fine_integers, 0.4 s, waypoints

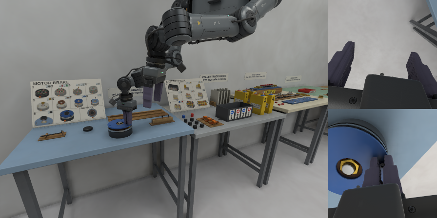R 508 -255 917, -1 0 -100, -27 96 0, 9. L 587 6 1095, 3 -12 -99, -94 -34 1, 82. Base. Camera 984 382 1238, -74 -60 -31, -63 78 0
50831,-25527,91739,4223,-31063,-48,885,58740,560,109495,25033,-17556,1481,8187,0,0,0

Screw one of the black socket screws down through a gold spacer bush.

50967,-25527,91739,-9365,-29952,-39,679,58750,567,109505,25030,-17555,1481,8187,-5,-18,-4
